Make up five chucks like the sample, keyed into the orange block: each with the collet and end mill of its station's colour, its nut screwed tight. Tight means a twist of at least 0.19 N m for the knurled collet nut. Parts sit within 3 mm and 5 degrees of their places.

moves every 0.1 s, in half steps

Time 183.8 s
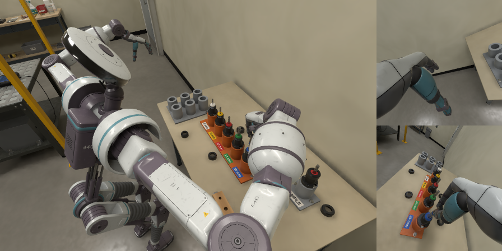C543 R554668405499600503480497598002t522542653i524572655m509556579e513616279 L401647605500600500425500434119t522514652i530370654m506370654e285623536

R500502500
hold
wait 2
R498510500
R498522500
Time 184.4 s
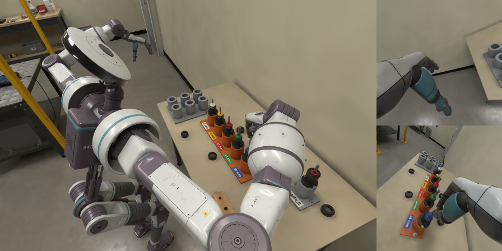C543 R554670405499600503480497598002t522542653i524572655m509556579e513616279 L401647605500600500425500434119t522514652i530370654m506370654e285623536

R500530500
R500528500
R500524500
R500518498
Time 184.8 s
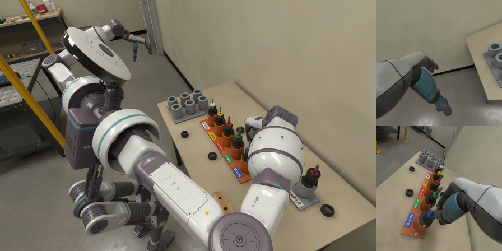C543 R554676405499600503480497598002t522542653i524572655m509556579e513616279 L401647605500600500425500434119t522514652i530370654m506370654e285623536

R500512498
R500506500
hold
hold
hold
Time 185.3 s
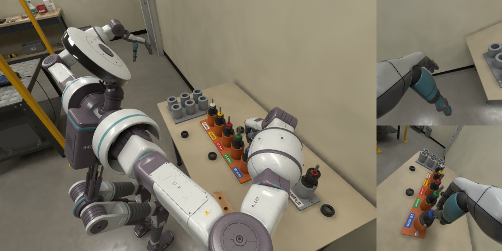C543 R554677405499600503480497598002t522542653i524572655m509556579e513616279 L401647605500600500425500434119t522514652i530370654m506370654e285623536

Rt501507498i501492498
R500498500t499500500i500499500
R500496500t500499500i500501500
R500492500
R500476500t501500500i500501500
